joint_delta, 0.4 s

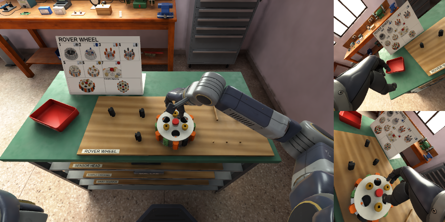R joints 34 63 -78 105 47 -75 30, 481 -30 153, 0 0 -100, 82 57 0, 40, tips 15 20 124, 24 74 125, 6 74 125, -10 40 66, -22 39 60. L joints 93 69 -41 98 77 -102 -10, 359 501 302, 0 0 -100, -100 0 0, 25, tips 15 -19 125, 15 -75 126, 6 -44 75, -10 -40 66, -21 -39 59. Torso joints 603. Base. Head 0 52. Camera 108 2 637, 61 0 -79, 0 -100 0

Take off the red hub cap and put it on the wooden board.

R532473468512494529462501t500500500i500500500m500499500r500500501l500500500 L500499499500499501500501t500500500i500500500m500500500r500500500l500500500 B500500500 E500500
